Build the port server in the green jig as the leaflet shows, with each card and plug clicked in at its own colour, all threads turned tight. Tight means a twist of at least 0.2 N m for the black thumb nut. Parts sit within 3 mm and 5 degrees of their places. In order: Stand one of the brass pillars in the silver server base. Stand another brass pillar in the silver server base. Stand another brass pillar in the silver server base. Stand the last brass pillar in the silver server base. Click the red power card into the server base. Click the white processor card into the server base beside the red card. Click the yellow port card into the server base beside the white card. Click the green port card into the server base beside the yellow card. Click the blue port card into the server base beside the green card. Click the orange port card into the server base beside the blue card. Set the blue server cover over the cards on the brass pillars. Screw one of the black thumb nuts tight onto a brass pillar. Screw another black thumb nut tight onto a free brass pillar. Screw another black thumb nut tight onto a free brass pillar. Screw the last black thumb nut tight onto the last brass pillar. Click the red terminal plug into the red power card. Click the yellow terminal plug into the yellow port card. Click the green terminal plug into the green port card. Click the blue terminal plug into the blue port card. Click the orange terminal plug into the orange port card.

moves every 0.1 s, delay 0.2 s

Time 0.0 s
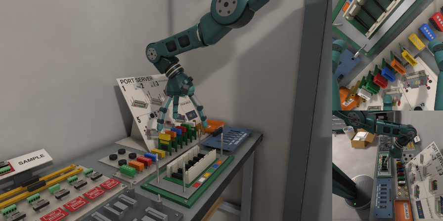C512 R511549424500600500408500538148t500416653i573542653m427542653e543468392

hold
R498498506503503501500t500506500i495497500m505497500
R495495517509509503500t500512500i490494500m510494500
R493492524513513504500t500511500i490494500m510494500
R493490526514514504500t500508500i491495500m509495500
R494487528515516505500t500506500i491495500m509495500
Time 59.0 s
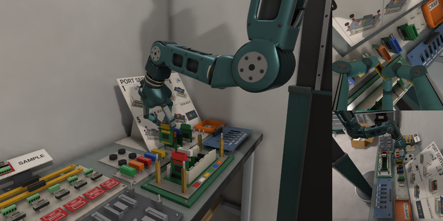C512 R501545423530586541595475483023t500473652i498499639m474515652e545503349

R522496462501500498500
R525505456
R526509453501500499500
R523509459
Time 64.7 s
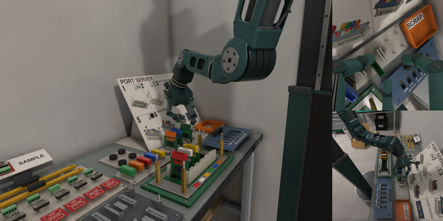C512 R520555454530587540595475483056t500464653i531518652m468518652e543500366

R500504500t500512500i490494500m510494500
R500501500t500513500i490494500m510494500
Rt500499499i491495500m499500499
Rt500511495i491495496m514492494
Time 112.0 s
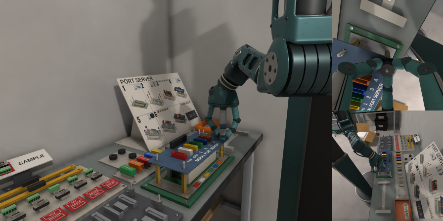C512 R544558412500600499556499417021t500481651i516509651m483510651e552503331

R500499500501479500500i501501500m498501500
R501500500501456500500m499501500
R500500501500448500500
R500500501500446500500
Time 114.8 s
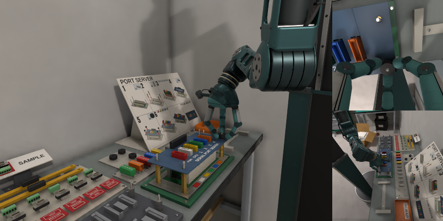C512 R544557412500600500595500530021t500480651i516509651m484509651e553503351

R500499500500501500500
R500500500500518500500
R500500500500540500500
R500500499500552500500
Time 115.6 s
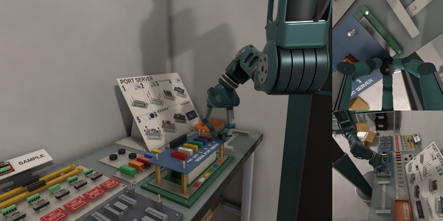C512 R544557412500600499588499452021t500480651i516509651m484509651e551504336

R500500499500549499500t500499500i501500500m499500500
R500500499500528500500t500499500i501501500m499501500
R500500499501491500500t500499500
R500500499500463499500
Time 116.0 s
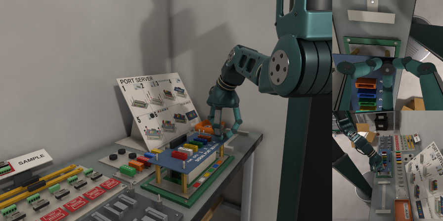C512 R543557411500600499533499406024t500479652i517510652m483510651e553503329

R500500500500451500500
R500500501500446500500
R500500501500445500500
R500500501500445500500t500501501i501501501m500500502
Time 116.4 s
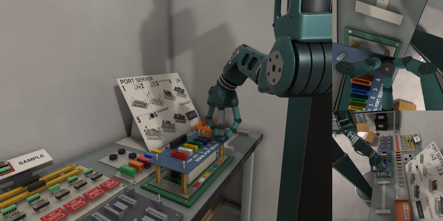C512 R544557411500600500577499437025t500478652i518510652m483510651e551504336

R500500501500444501500t500501500i498499499m500500501
R500499501500455501500t500506498i492495497m507496497
R501500500499495500500t500510495i485492493m513493493
R500500500499535499500t500510496i485492493m513492493
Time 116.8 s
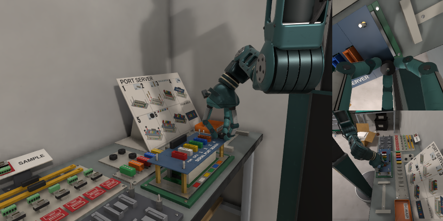C512 R543557411500600501599500514025t500479652i518511652m482510652e553503349

R500499499500552500500
R500499499500555500500
R500500499500556500500
R500500499501555500500t500506497i491495496m508495496
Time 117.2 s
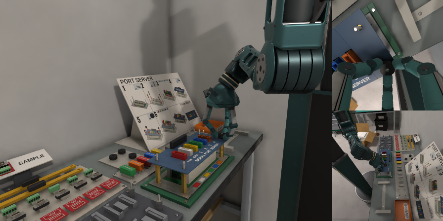C512 R544557411500600500594500466021t500481651i516509651m484509651e552504339

R500500499501551500500t500502499i497498499m502499499
R500500499500547499500t500499500i501500500m499500500
R500499500500519499500t500499500i501501500m499501500
R500500500501481500500t500499500i502501500m499501500
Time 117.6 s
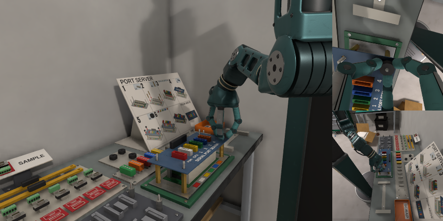C512 R544557411500600499542499409022t500480651i517510652m484510651e552503329

R500500500501457500500t500499500
R500500500500448500500
R500500501500445500500
R500500501500445500500
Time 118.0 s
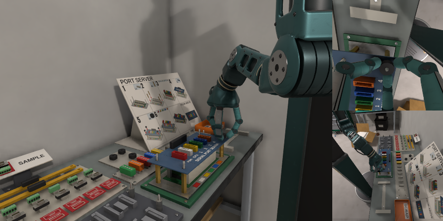C512 R544557411500600500568499426026t500478652i519511652m482510651e551503334

R500500501500445500500t500503501i498499501m501499501
R500500501500445500500t500501500i497498499m502499500
R501499501500465501500t500506498i491495496m508495497
R501500500499508500500t500510496i486492493m514492493
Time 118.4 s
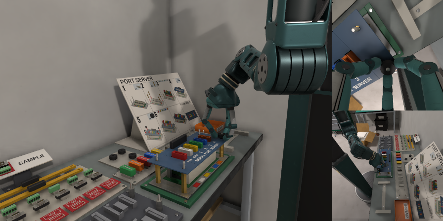C512 R543557411501600501600499500025t500479652i518511652m482510652e553504347

R500500500499542500500t500508496i488493494m512493494
R500499499500554500500t500506497i492495496m509495495
R500499499500556500500t500506497i491495496m510494495
R500500500500555499500t500508497i490494495m511494495
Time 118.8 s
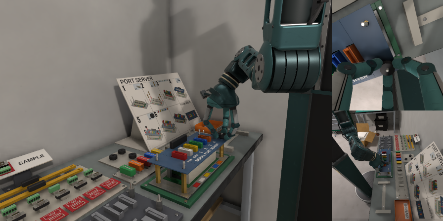C512 R544557411500600500598500480021t500481651i516509651m484509652e552504341

R500500500501553499500t500505498i494497497m506496497
R500499499501550499500t500501500i499500500m501500500
R500499500501541500500t500499500i501500500m499500500
R500500500501507500500t500498500i501501500m499501500
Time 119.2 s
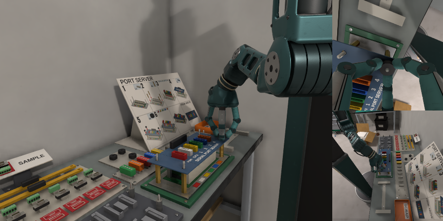C512 R544557411501600499552499415021t500480651i516509651m483510652e552503330

R500500500500472500500i501501499m499501499
R500500500499454500500
R500500501500447500500
R500500500500444501500
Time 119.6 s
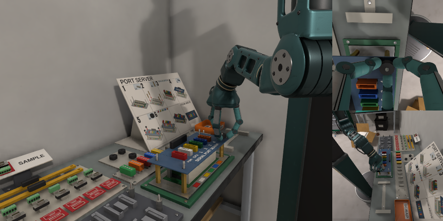C512 R544557411501600499556499417026t500478652i518510651m482510652e552503332

R500500500500444501500i502501501m499501501
R500499501500445500500t500503500i499499501m502499501
R500500501500446500500t500499500i501500500m499500500
R500500500499477500500t500503499i495497498m505497498
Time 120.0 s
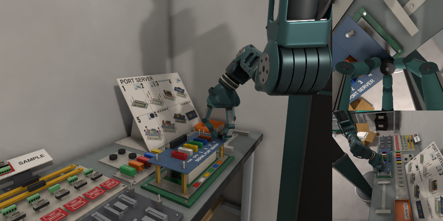C512 R544557411500600501599500486027t500478652i519511652m481511652e552504345

R500500500499521500500t500509497i489494495m511494495
R500500500500548500500t500511496i487493494m513492494
R500499499500555500500t500509497i490494496m511494495
R501499499500556500500t500509496i489494495m512493494
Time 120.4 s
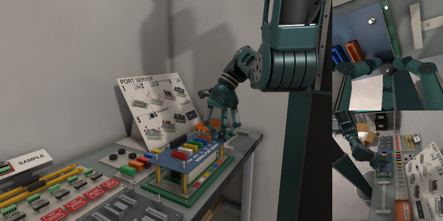C512 R543557412500600500600500495021t500481651i516509651m483510651e552504343

R501500499500555500500m511494494
R500500499501552499500t500504498i495497498m505497498
R500500499501548499500t500499500i501500500m499500500
R500499499501540500500i501501500
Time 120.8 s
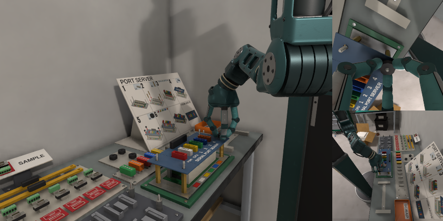C512 R544557411500600499563499423021t500480652i516509651m484509651e552503331

R500500500501521500500t500499500i502501500m499501500
R500500500500506499500
hold
R500500500500500500500
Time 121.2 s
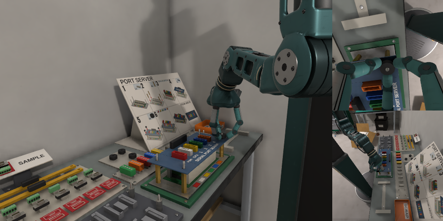C512 R544557411500600500523500403025t500478652i518510651m482510652e553503329

R500500499500493500500
R501500499500475500500
R500500500500459500500
R500500500500450500500
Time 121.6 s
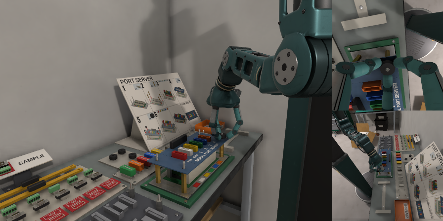C512 R544557411501600499531499405026t500478652i518511651m482510652e552503329

R500500501500446500500
R500500502500445501500
R500500501500444501500t500499500i502501501m501500501
R501500500500444500500t500501500i499499500m502499500
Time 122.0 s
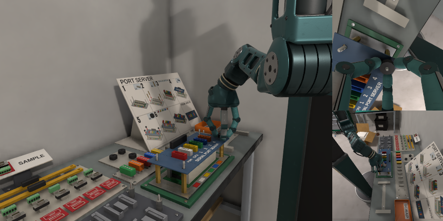C512 R543557411501600500588499452026t500478652i519511651m482510652e552504339

R500499500500451500500t500506498i493496497m508495497
R500500501499485500500t500511496i486492494m513493493
R500500500499523500500t500510496i487492494m513493493
R500500500500545499500
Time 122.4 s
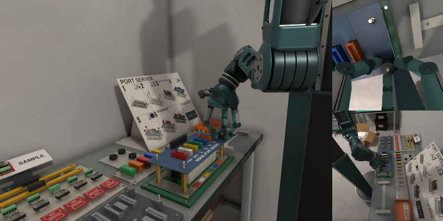C512 R543557411500600501597500522022t500480651i517510651m484509652e553503349

R500500499500553499500
R501500499500555500500
R501500499501554500500t500506497i491495496m510494495
R500500499501552500500t500502499i497498499m503498499
